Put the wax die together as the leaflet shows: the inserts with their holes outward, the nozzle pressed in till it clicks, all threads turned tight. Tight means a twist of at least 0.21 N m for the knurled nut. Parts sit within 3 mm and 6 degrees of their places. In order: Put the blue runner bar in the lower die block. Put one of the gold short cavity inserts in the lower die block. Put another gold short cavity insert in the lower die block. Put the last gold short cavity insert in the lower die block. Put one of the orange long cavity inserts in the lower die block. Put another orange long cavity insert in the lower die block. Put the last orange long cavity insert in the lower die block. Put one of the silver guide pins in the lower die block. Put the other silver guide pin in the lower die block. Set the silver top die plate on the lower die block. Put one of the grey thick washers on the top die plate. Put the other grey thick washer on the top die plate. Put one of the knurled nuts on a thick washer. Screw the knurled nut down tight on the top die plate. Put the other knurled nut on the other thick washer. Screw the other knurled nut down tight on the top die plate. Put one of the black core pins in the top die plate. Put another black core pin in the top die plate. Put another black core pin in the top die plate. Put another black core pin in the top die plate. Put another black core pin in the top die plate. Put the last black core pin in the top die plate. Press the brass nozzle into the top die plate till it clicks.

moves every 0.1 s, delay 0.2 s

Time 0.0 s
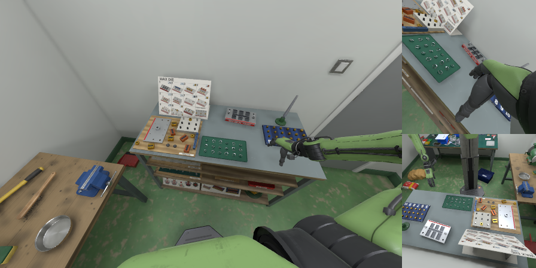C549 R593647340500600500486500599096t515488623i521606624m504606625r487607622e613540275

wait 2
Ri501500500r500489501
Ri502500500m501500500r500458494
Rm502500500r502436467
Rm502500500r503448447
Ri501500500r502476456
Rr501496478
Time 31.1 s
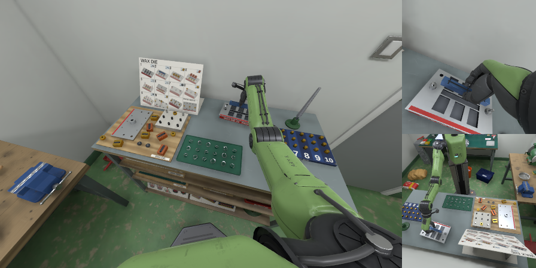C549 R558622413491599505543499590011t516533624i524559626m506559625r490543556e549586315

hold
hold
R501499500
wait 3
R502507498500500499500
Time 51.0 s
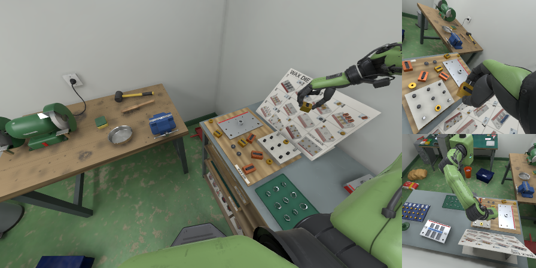C549 R608584360498600499418499558029t514525624i523569625m506569625r490543556e602519285

B500500420
R500498499 B500500419
Rt503519495m499489496 B500500419
B500500422
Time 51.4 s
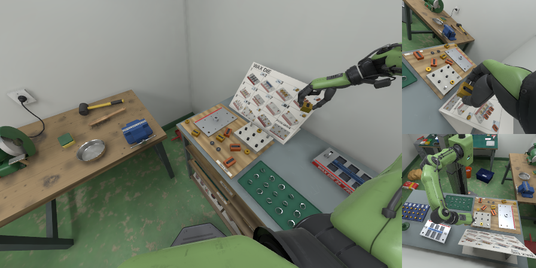C549 R608584360497600499418499558029t514525624i523569625m506569625r490543556e603519284

B500500427
B500500436
B500500445
R498499501 B500500456
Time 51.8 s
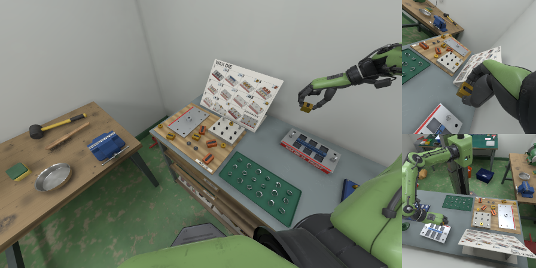C549 R608584360497600499418498558029t515525624i523569625m506568625r490543556e602519285

B500500468
R498499501 B500500482
R498499501
R497499501
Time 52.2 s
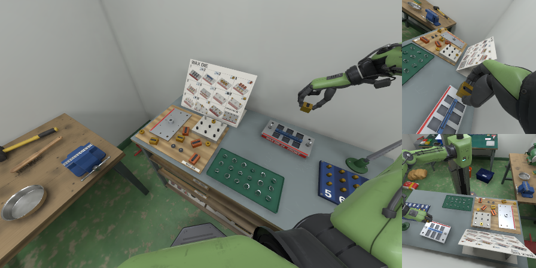C549 R608584360497600499418498558029t515525624i523569625m506568625r490543556e601519287

hold
hold
Rt501519495m500490496
hold
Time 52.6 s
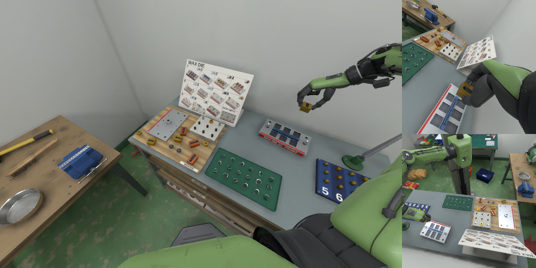C549 R607584360498600499418499558029t515525624i523569625m506568625r490543556e601519287

hold
hold
R499502500
R500507499e500508500
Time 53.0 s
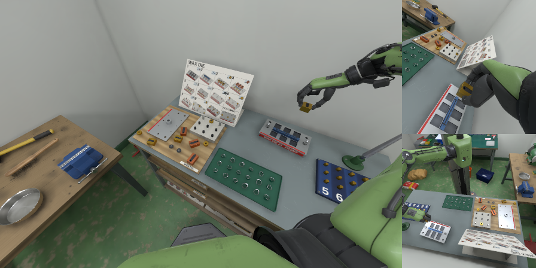C549 R607584360498600499418499558029t515525624i523569625m506568625r490543556e601519287

R500514499e500516500
R500521500e500522500
R499525501e500523500
R499527500e500524500
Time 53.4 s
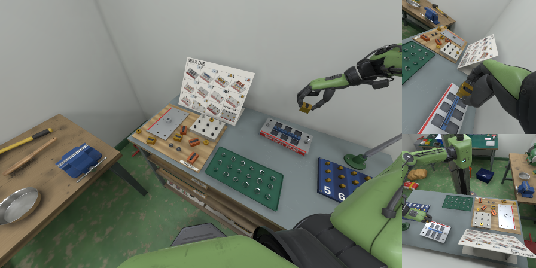C549 R607585360498600499418499558029t515525624i523569625m506568625r490543556e601519287

R499524500e500523500
R500522500t500519495e500523500
R500521500e500523500
R500523500e500523500
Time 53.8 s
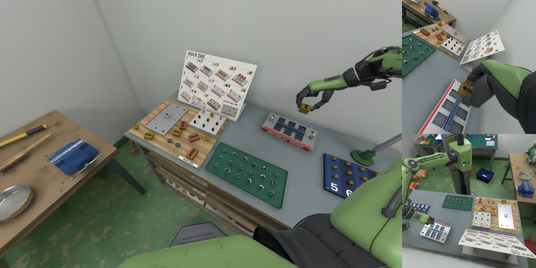C549 R607586360498600499418499558029t515525624i523569625m506568625r490543556e601520287

R500522500e500523500
R499522500e500523500
R499521500e500523500
R499522500e500523500
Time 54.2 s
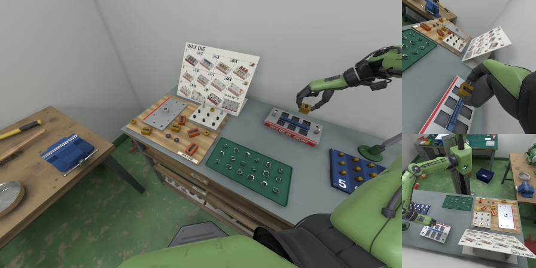C549 R607586360498600499418499558029t514525624i523569625m506568625r490543556e601520287

R500522500e500523500
R500521500e500523500
R500517500e499522500
R500510500e499515500
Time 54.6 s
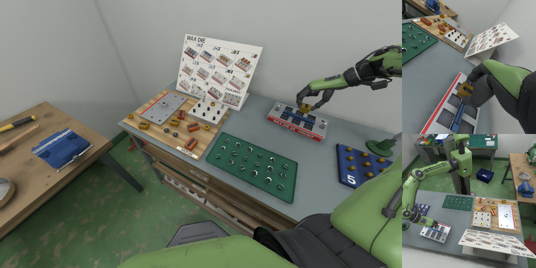C549 R607586360498600499418499558029t514525624i523569625m506568625r490543556e601520287

hold
hold
hold
hold
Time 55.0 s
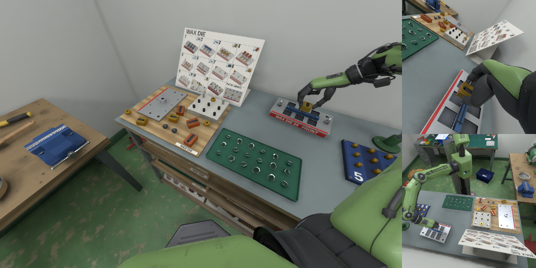C549 R607584360498600499418499558029t514525624i523569625m506568625r490543556e600519287

R500502500
R500508499500502500500
R501515498500503501500
R502520497500504500500
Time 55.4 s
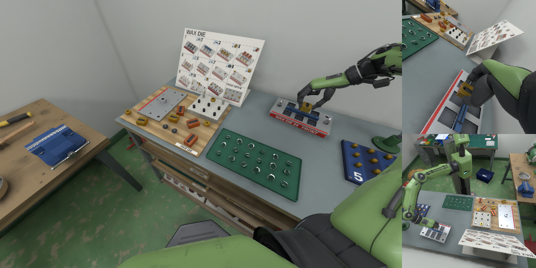C549 R608585360498600499419499558029t514525624i523569625m506568625r490543556e601520287

R502521498
R500517499500502499500
R499510499
R500504500
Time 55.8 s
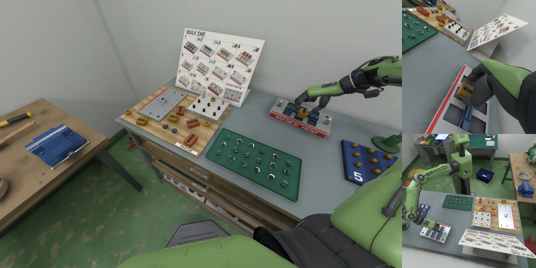C549 R608594360498600499421499562029t514525624i523569625m506568625r490543556e602522286

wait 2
R499499500
hold
R499500500501500500500
R500501500
R500502500
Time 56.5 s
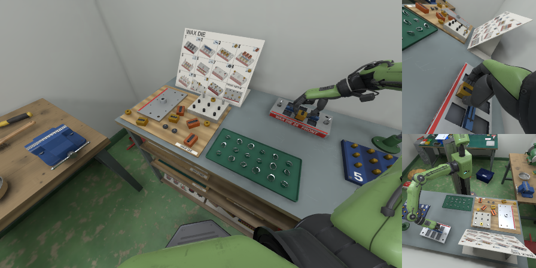C549 R608595359498600499422499562029t514525624i523569625m506568625r490543556e603523286

hold
R499502500
R499503500500500499500
R500504499
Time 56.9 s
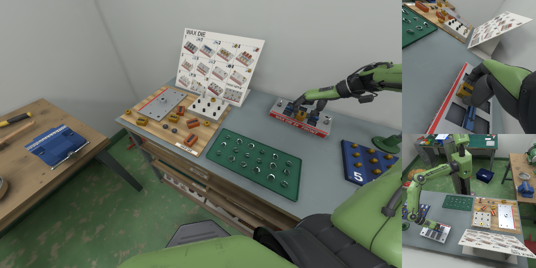C549 R608596360498600500422499562029t514525624i523569625m506568625r490543556e603523286

R500504500
R499504500501500499500
R499504500
hold
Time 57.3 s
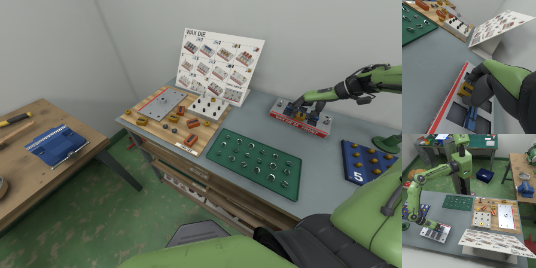C549 R608598360499600500422500562029t514525624i523569625m506569625r490543556e603523286

R500502499t502519496
hold
R500502499
R500500500
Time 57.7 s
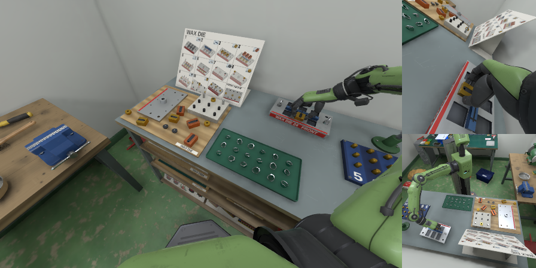C549 R608598360500600500422500562029t514525624i523569625m506569625r490543556e603524286

hold
R500500500
hold
R500499500500500500500
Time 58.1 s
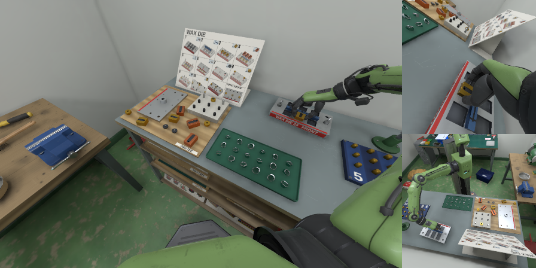C549 R608598360500600500422500562029t514525625i523569625m506569625r490543556e603523286

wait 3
Rt502518495
R500500500t501509498i500496499m500495498
Rt500499500i500501500m500501500
Rt500498500i500502500m500502500
Rt500497500i500503500m500503500
Rt500496500i500503500m500503500
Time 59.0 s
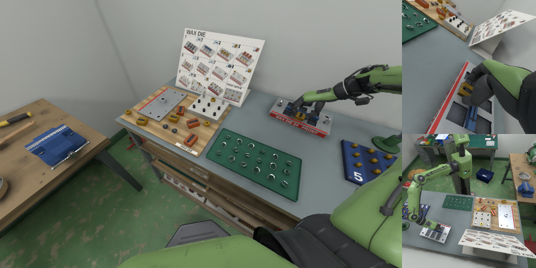C549 R608598360500600500422500562031t514524625i524570625m506570625r490543556e603523287

Rt500496500i500503500m500503500
Ri500501500
Ri500499500
hold
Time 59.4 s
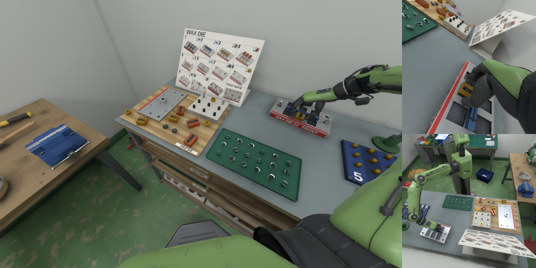C549 R608598360500600500422500562039t514520625i524574625m506574625r490543556e603523287

hold
R499493499500499501500
R499485499500498502500
R497476499500494502500i500501500r500499503
R493472498500490501500t501500500r500498506
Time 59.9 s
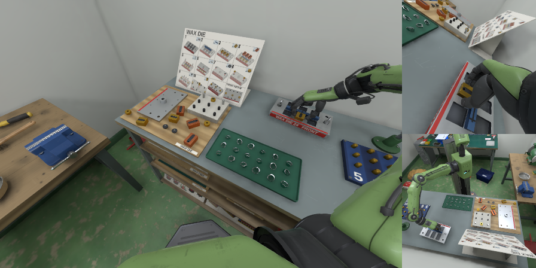C549 R608595360499600500421499561039t514519625i524572625m506574625r490543556e603523286

R488475497500486500500r500497507
R485481496501484499500i500501500r500498506
R483489494501482499500r500499504
R481493494500481499500
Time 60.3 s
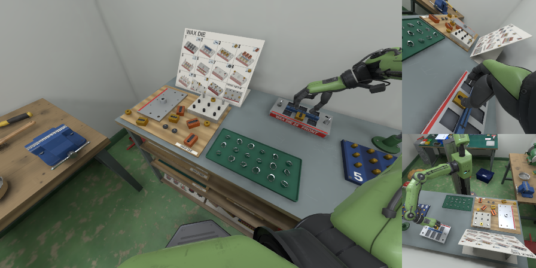C549 R604586359499600501411498546040t515519625i524573625m506574625r490540563e600519288

R480497493499481499500
R479499493499481499500r500500501
R479500493499482499500
R479500493500482499500
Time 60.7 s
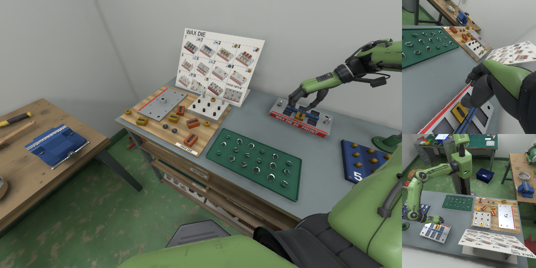C549 R596584356500600500402500521040t515519625i524574625m506574625r490540565e596516291

R480499493500482500500
R480499493500482500500
R480499494500482500500
R481500494500483500500
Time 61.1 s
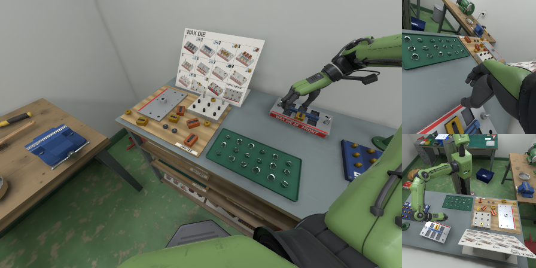C549 R588584354501600501400501495040t515519625i524574625m506574625r490540566e592513294

R483500494499485500500
R486499495499488500500
R490499496500491501500
R493500497500493501500
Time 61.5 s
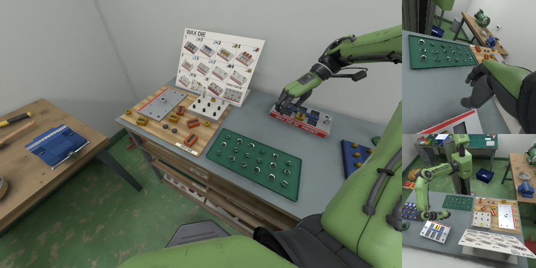C549 R581584352501600500403501474040t515519625i524574625m506574625r490540566e587511297

hold
hold
hold
B500500502
